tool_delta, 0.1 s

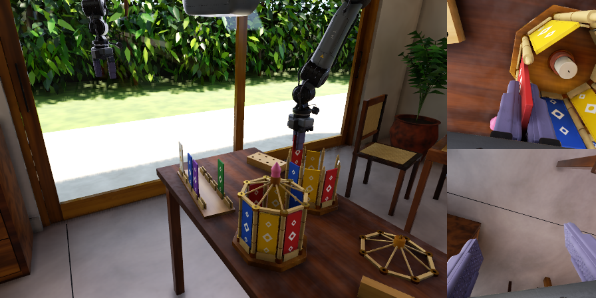R -556 182 1365, 0 100 0, 84 0 -54, 94. L 297 407 1038, 0 100 0, 45 0 -89, 8. Base. Camera 600, 0 38 93, 100 -1 0

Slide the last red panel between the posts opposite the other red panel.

R500500500 L500500541500500500492 B500500500
